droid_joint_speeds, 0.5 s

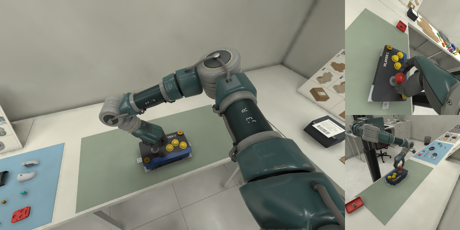R joints 97 17 -115 94 -82 103 3, 472 -75 101, 0 0 -100, -34 -94 0, 38, tips 15 20 124, 24 73 126, 6 74 126, -10 40 66, -21 39 59. Torso joints 692. Base. Head -20 46. Camera 130 -30 613, 65 -24 -72, -34 -94 0

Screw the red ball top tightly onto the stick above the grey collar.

[0.28, 0.24, -0.31, 0.83, -1.13, -0.57, -1.36, 0.60, 0.000, 0.000, 0.000, 0.000, 0.000, 0.000, 0.000, 0.000, 0.000, 0.000, 0.000, 0.000, 0.000, 0.000, 0.000, -0.006, 0.000, 0.000, 0.000, 0.00, 0.00]
